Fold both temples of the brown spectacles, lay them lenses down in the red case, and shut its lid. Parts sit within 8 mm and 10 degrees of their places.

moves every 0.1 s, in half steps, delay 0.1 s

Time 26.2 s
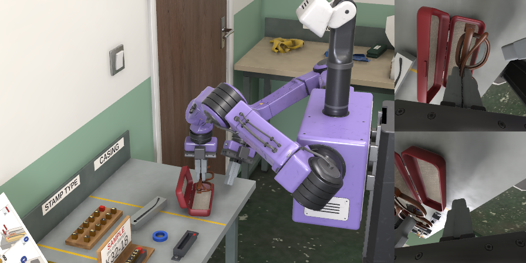C526 R521762700467580450586548520000e609694767 L499752693499600500599501489006e513660618

R498496498509462538500 L484566501e476554505
R498496500509464540500 L486572501e476558505
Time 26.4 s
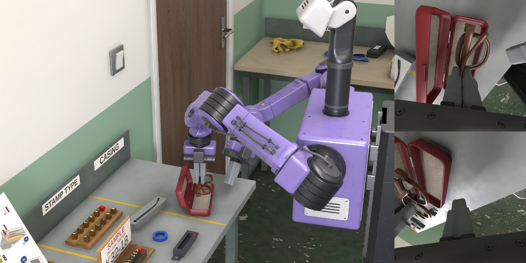C526 R521762700464578449578555530000e611695767 L498756693500600500599500489006e512663618

R500496500509464538500 L492568500e480554505
R500496498511464538500 L496558500
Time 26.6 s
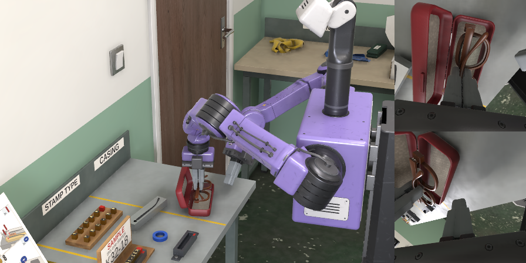C526 R520761700462576447569562538000e612695767 L497762693500600500599500489006e510668619

R500496498511464538500 L498548498
R500496498509468534500 L500534500
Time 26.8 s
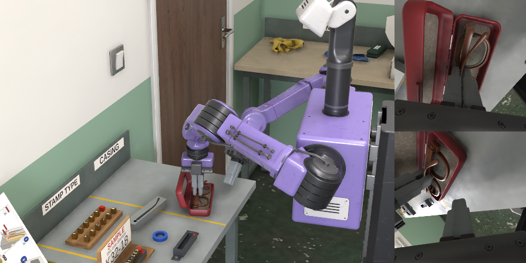C526 R521761700460573445559567546000e614696766 L497766693500600500599500489006e509671619

R500496498507474526500 L498522500
R500498500505484518500 L500512500
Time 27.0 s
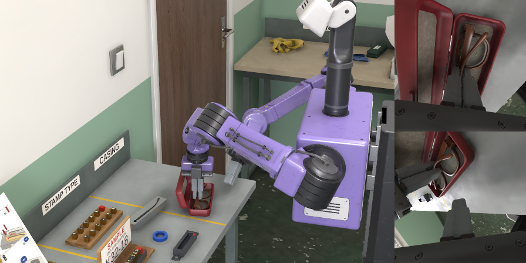C526 R520761700458571444548570552000e615696766 L497769693499600500599501489006e508673620

L500506500500500500510
R500500500500496504500 L500502500500500500509
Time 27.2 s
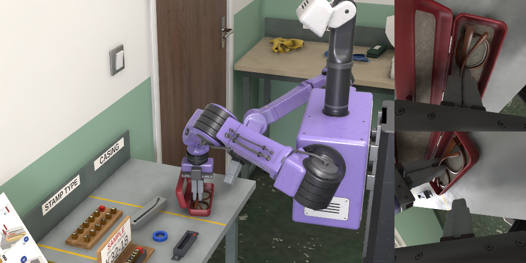C526 R520761700457570443542572555000e616696766 L497770693499600500599501489006e508674620

hold
hold
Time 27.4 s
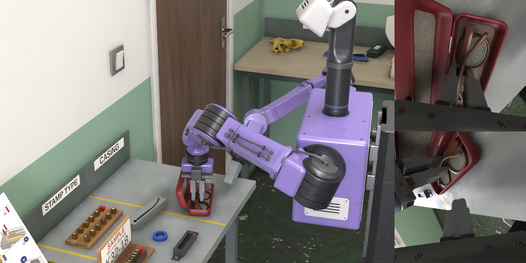C526 R520761700457569442541572556000e616696766 L497770693499600500599501489015e508675620

R500500498 L500498500
R496506494 L502486498
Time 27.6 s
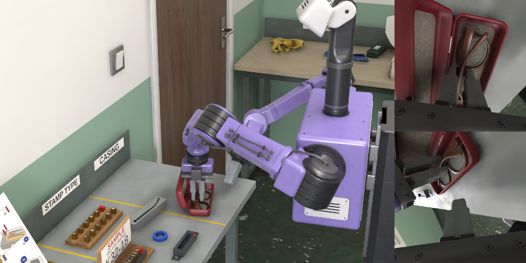C526 R520761700457569442541572556000e616696766 L497770693499600500599501489015e508675620

R490514490 L502468498
R479526485 L502444500500500508500
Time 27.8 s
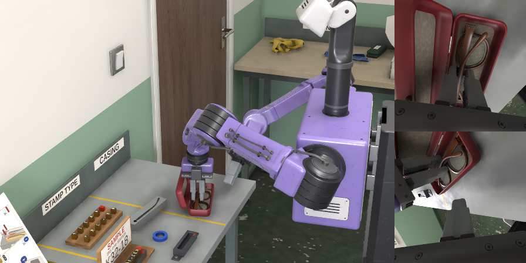C526 R520761700457569442541572556000e616696766 L497769693499600500599501489015e508674620

R471534481 L500426502503500518500
R467538479 L500416504503500530500
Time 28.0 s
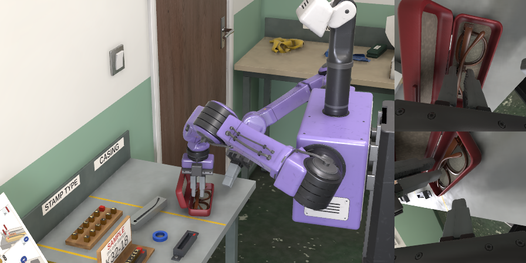C526 R519763699457569442541572556000e613696766 L497765693498600500599502489015e508672619

R469538479 L496416504504500542515e534424493
R473534483 L480428507506500550500e534438499
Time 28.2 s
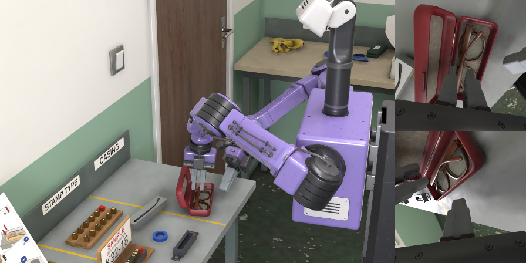C526 R516766697457569442541572556000e608695767 L497759693490599501599510489015e510667618

R480528487 L460448507506500552519e524462501
R484520491 L446468508506500546500e510486502
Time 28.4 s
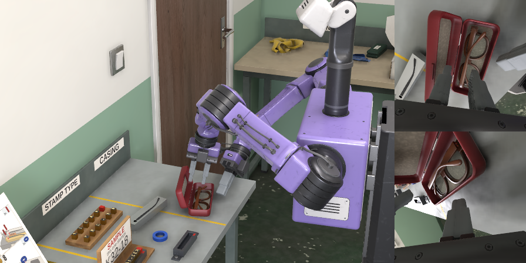C526 R514769696457569442541572556000e603695768 L495753694477597503597523489042e513661618

R488514492 L444484508503500538500e500504502
L458494506
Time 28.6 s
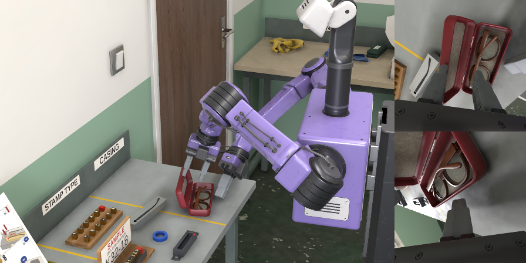C526 R513770695457569442541572556000e600695768 L491751694465594504593535490042e514659618

hold
L490500500500500506500
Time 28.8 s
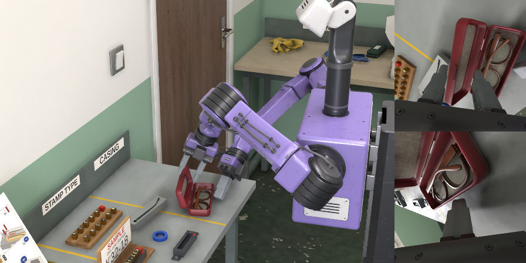C526 R512771694457569442541572556000e598695768 L488750695459591504591541490042e514660618

hold
R500500500
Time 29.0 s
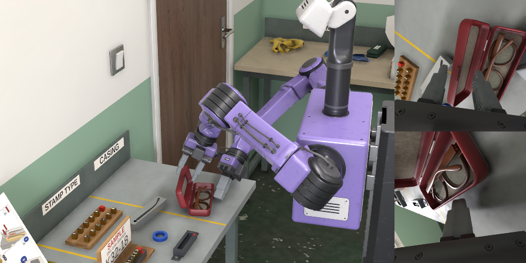C526 R512771694457569442541572556000e598695768 L487750695458591504590542490042e514660619

hold
L498502500
L496510500
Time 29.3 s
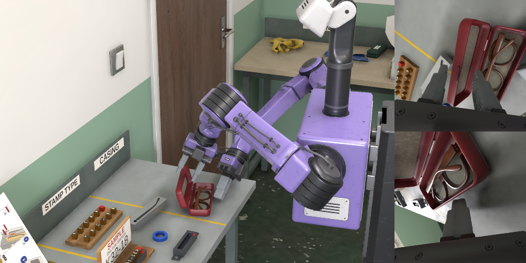C526 R512771694457569442541572556000e598695768 L487750695458591504590542490042e514660619

L492520500e488520500
L492528500500500498500e482530499
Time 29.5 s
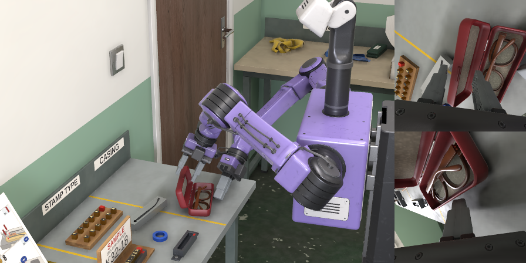C526 R512771694457569442541572556000e598695768 L487751695458591504590543490042e514661619

L498530500500500494500e478534495
L518518497499500486500
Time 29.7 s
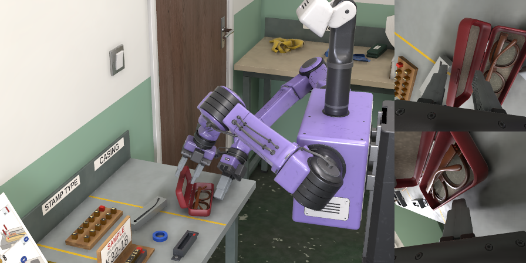C526 R512771694457569442541572556000e598694768 L486753695458591504590542490042e512663619

L540502495499500476500
L560492494497500468500
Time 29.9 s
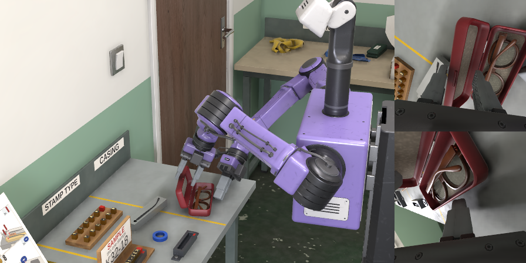C526 R512771694457569442541572556000e598695768 L487755695461592504591539490043e511665618

L576492491495500460500
L582504491494502454500
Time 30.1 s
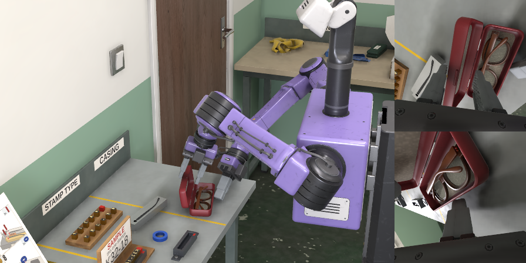C526 R513771694457569442541572556000e598695768 L491753694467594504594533490044e510665617

L584516491494502450500
L576530491494502452500
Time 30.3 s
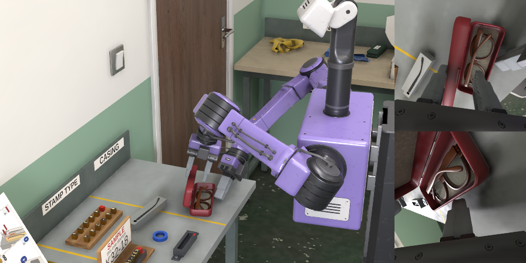C526 R513771694457569442541572556000e598695768 L497751694477597503597523489043e509665615

L560538494494500456500
L536530497497500468500
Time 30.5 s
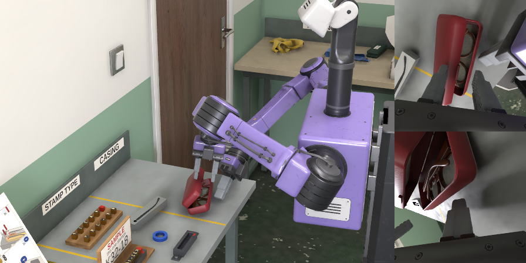C526 R513771694457569442541572556000e598695768 L503754693489599501599511489042e507667615

hold
hold
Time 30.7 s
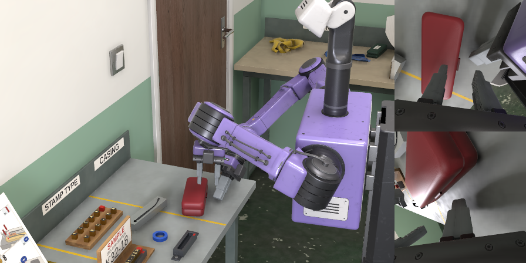C526 R512771695457569442541572556000e598695768 L505756693498600500599502489042e506670614

hold
hold
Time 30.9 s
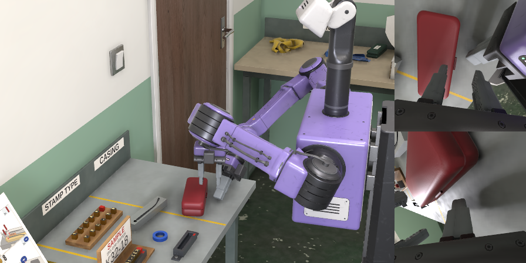C526 R512771694457569442541572556000e598695768 L506756693499600500599501488042e505671614

hold
hold
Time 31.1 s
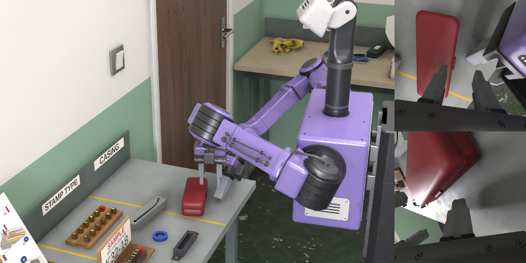C526 R512771694457569442541572556000e598695768 L506756693500600500599500488042e505671614

hold
R506488504502500498500 L502482498502500500500
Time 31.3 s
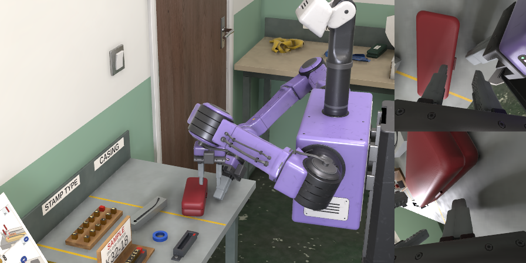C526 R512771694457569442541572556000e598695768 L506756693500600500599500488042e505671614

R512476508506500496500 L502466496504500502510
R521456517510500494500 L506442488514500507500
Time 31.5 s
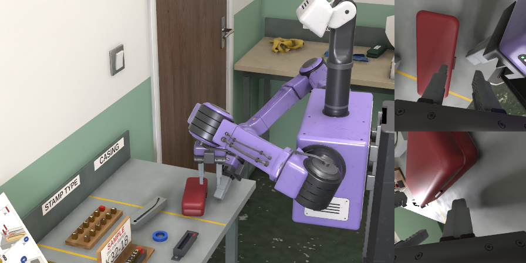C526 R513770695457570442541572556000e598695768 L507755693500600500599500488043e505671614

R527438525514500489500 L511428478524500513511
R531424535518500487500 L517418467535500517500
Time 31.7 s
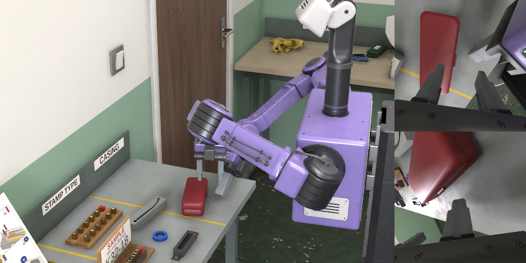C526 R514767696459572444542570558000e601694768 L507751692498600503599502489064e505669612

R531418539521500485540 L519418461539500519506
R527426537519500485540 L519428463537500519500e496438404
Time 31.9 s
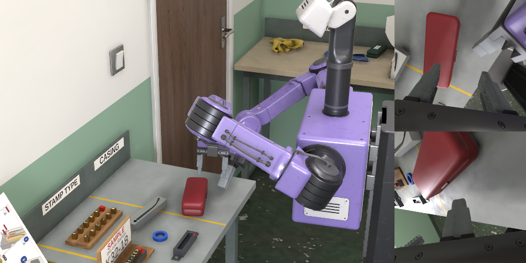C526 R516762699461575447545566561000e606694768 L508745689493599513599508489070e504664606

R521438531518500487540 L517442469531500515500
R513460520510500492513 L513462481520500509500
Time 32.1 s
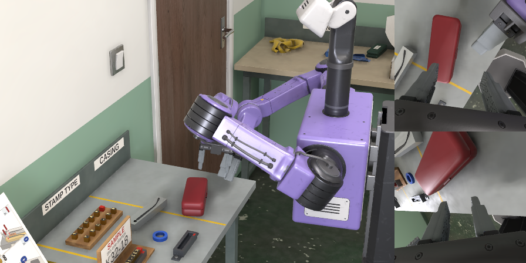C526 R518756701464580451547561564046e610694767 L509739686488597523598514490070e503659598

R506478512
hold
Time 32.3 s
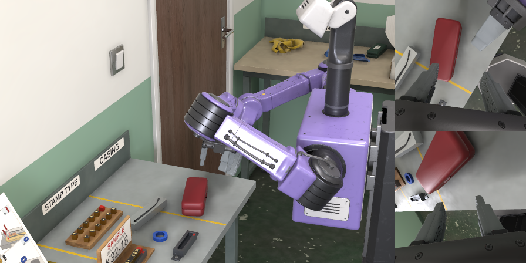C526 R520752703466582454549557566050e612694767 L510736685485595529598518491070e503655592

hold
hold
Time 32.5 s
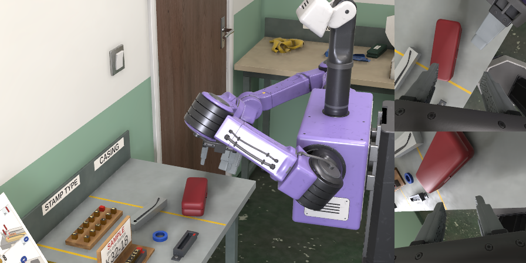C526 R520752703466582454549557566050e612694767 L510735685485595529598518491070e503655591

hold
hold
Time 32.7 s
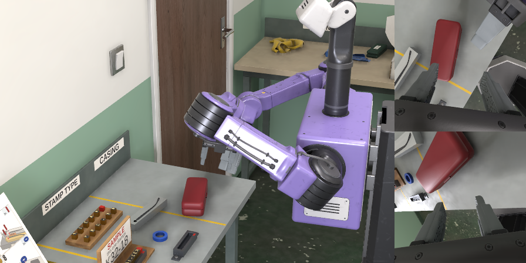C526 R520752704466582454549557566050e612694767 L510735685485595529598518491070e503655591

hold
hold
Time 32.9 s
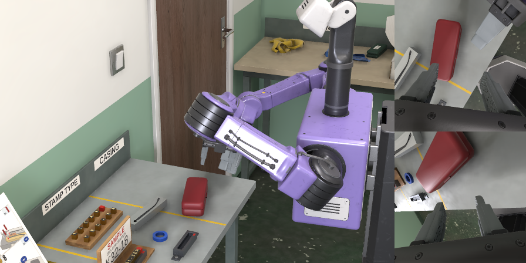C526 R520752703466582454549557566050e612694767 L511735685485595529598518491070e503655591

hold
hold
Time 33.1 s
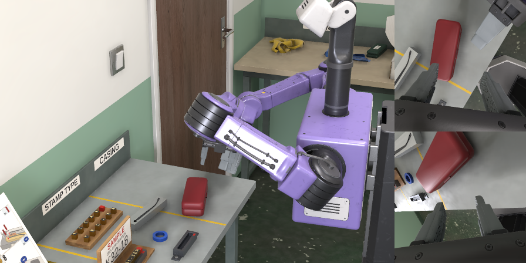C526 R520752703466582454549557566050e612694767 L510735685485595529598518491070e503655591

hold
hold
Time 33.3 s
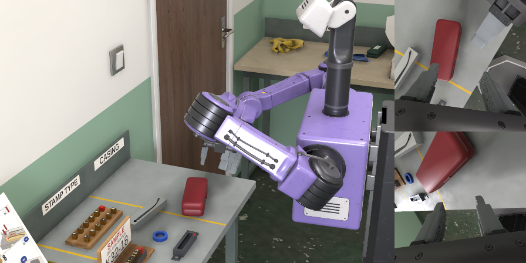C526 R520752703466582454549557566050e612694767 L510736685485595529598518491070e503655591

done
